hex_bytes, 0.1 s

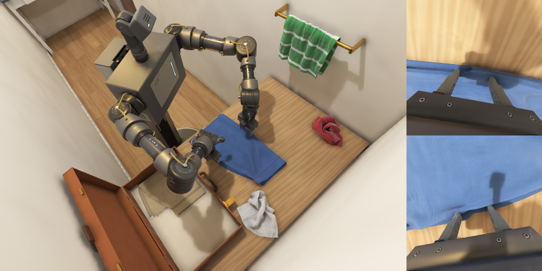R -98 1119 484, 10 99 10, 73 0 -68, 60. L 94 1116 640, -6 100 -4, 63 0 -78, 66. Base. Camera 1927, -12 87 48, 99 14 0

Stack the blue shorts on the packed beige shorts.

7FB7FF817800800800747801800818800800800661800800800
